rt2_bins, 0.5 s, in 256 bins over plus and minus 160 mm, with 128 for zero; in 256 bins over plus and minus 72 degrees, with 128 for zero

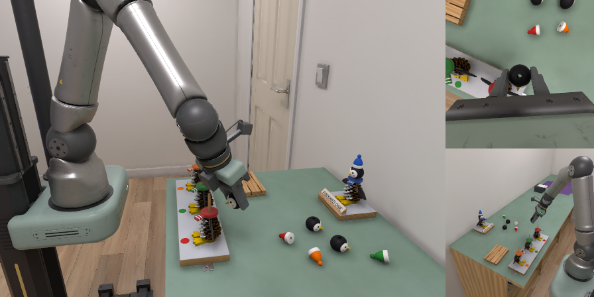R 432 -211 143, 39 21 -90, 49 -87 0, 38. Base. Camera 303 -783 485, 16 92 -35, 99 -17 0

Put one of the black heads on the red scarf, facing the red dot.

0 86 153 150 128 128 102 180 128 128 128
